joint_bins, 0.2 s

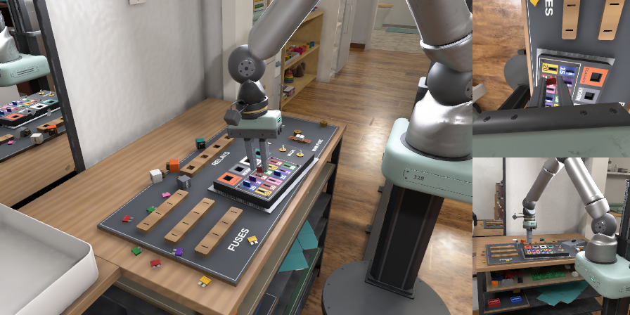R joints 51 30 -5 113 11 45 110, 307 -349 109, 0 16 -99, 10 -98 -16, 17. Torso joints 482. Base. Camera 948 -71 521, -77 -41 -49, -47 88 0

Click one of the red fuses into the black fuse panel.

115 128 109 131 106 136 148 0 128 128 128 128
